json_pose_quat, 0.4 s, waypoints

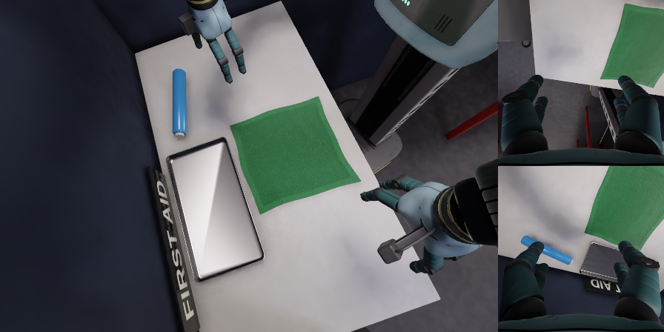R 550 -175 278, 2 0 -100, -5 100 -1, 105, tips 19 -60 132, 19 61 132, -19 61 132, -19 -61 132. L 499 305 300, 0 0 -100, -10 -99 0, 106, tips 19 61 131, 19 -61 131, -19 -61 131, -19 61 131. Base. Camera 677 222 716, -8 -31 -95, -83 55 -11
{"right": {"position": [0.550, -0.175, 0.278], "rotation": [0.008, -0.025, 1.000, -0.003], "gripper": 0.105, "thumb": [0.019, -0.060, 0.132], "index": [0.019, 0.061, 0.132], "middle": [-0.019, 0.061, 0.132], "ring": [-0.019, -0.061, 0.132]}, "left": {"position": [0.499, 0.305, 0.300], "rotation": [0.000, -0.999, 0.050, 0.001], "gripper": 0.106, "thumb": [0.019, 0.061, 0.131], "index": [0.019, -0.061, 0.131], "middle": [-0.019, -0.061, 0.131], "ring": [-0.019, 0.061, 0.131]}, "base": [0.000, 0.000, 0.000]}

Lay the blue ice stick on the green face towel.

{"right": {"position": [0.586, -0.232, 0.218], "rotation": [0.070, -0.205, 0.976, -0.019], "gripper": 0.081, "thumb": [0.019, -0.051, 0.131], "index": [0.019, 0.051, 0.131], "middle": [-0.019, 0.051, 0.131], "ring": [-0.019, -0.051, 0.131]}, "left": {"position": [0.463, 0.283, 0.233], "rotation": [0.001, -0.942, 0.337, 0.001], "gripper": 0.080, "thumb": [0.019, 0.050, 0.132], "index": [0.019, -0.050, 0.132], "middle": [-0.019, -0.050, 0.132], "ring": [-0.019, 0.050, 0.132]}}
